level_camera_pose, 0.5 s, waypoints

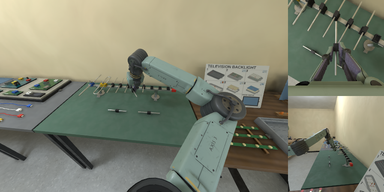R -70 346 530, -18 89 42, 92 0 40, 15. Base. Camera 505, 0 61 79, 100 0 0
R482586383482589542592500540015 B500500500

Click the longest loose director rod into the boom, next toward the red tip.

R511586400504589546600500493000
